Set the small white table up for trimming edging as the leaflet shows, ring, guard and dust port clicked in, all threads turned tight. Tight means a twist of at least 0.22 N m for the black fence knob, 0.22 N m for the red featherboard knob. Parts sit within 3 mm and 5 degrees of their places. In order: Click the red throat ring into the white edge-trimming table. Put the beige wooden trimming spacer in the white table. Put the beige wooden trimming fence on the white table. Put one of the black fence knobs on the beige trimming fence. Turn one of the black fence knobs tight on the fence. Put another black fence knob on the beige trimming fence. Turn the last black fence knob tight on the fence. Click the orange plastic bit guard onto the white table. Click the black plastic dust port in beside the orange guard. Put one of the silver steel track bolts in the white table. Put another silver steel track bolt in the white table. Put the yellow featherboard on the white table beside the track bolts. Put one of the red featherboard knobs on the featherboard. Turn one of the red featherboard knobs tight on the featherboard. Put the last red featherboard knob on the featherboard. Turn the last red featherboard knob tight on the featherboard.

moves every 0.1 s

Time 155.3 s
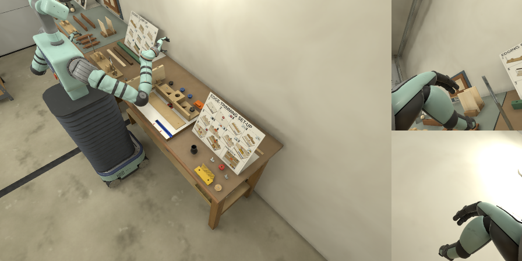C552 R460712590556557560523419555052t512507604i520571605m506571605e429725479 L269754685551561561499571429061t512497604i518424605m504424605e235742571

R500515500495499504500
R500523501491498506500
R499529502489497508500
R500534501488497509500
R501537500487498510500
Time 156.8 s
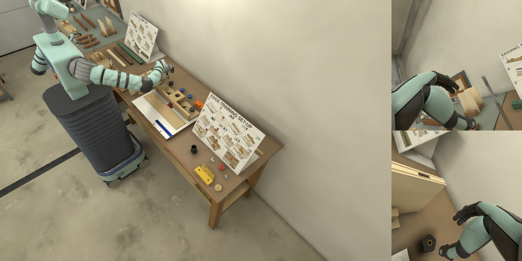C552 R460774590506599509537490592052t513507604i520571605m506571605e436713494 L269754685550561561499571429061t512497604i518424605m504424605e235742571

R500526500491498506500
R500519499493499505500
R500508499496499503500
R499501499
hold
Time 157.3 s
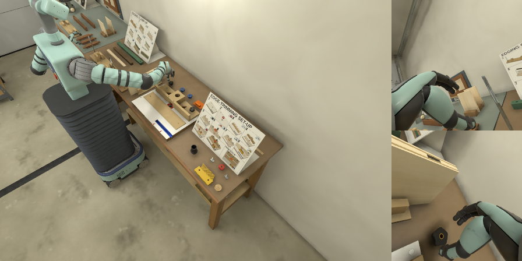C552 R460781590500600500535500594052t513507604i520571605m506571605e434714501 L269754685550561561499571429061t512497604i518424605m504424605e235742571

hold
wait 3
R499499500
hold
hold
hold
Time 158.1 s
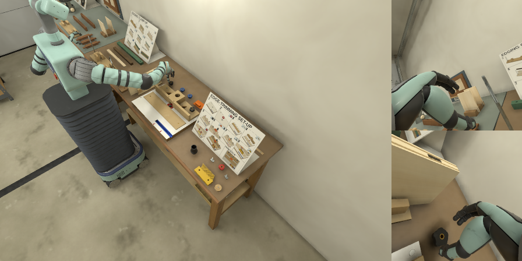C552 R460782591500600500535500594052t513507604i520571605m506571605e434714502 L269754685550561561499571429061t512497604i518424605m504424605e235742571

R500505498
R500513498
R499517498
R500517498
R500513499
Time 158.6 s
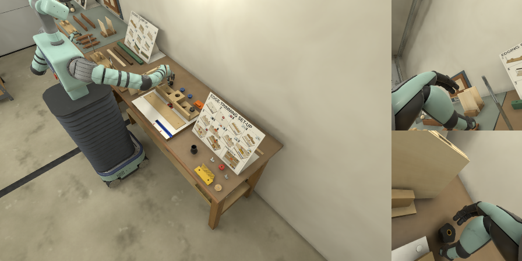C552 R460789590500600500535500594052t513507604i520571605m506571605e432718503 L269754685550561561499571429061t512497604i518424605m504424605e235742571

R499508499
R499503499
hold
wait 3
Rt500506500i500495500m500495500
hold
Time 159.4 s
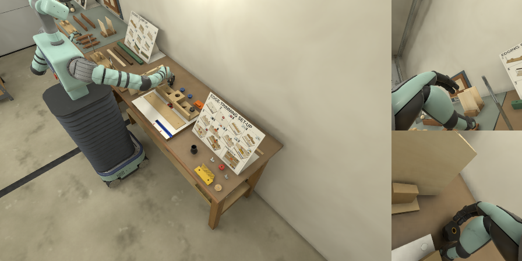C552 R460791590500600500535500594050t513508604i520571605m506570606e431719504 L269754685550561561499571429061t512497604i518424605m504424605e235742571

Ri500495500m500495500
Rt500504500i500495500m500495500
Rt500504500i500495500m500495500
Rt500504500i500495500m500494500
Rt500504500i500495500m500494500
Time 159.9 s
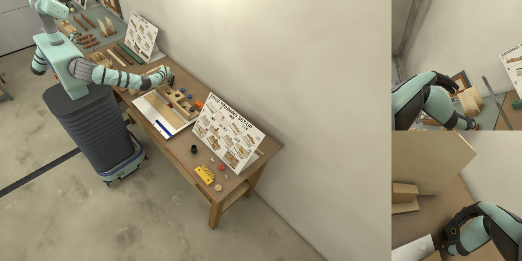C552 R460791590500600500535500594034t513515604i520562605m505562606e431719504 L269754685550561561499571429061t512497604i518424605m504424605e235742571

Rt500504500i500495500m500494500
Rt500499500i500498500m500499500
Rt500505499m500498499
Rt501511498i499497499m500496498
Rt501516497i499495499m500494498
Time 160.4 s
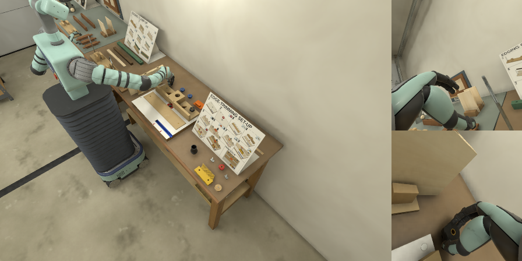C552 R460791590500600500535500594031t513516604i520560605m505559605e431719504 L269754685550561561499571429061t512497604i518424605m504424605e235742571

Rt501514498i499494499
Rt501514497i499492498m500492497
hold
hold
R500492499m499493498
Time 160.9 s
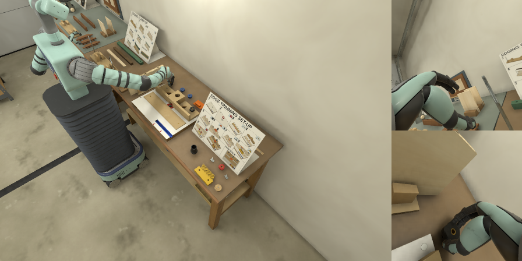C552 R460791590500600500535500594029t513517604i520559605m506559605e431719504 L269754685550561561499571429061t512497604i518424605m504424605e235742571

R500484499
R500476499
R500469498
R499463498
R498459496e512477489
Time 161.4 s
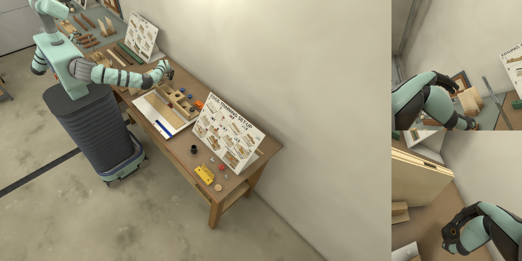C552 R460776590500600500535500594029t513517604i520559605m505558605e435713500 L269754685551561561499571429061t512497604i518424605m504424605e235742571

R497462488
R495468479
R492479468
R490490461
R491501461
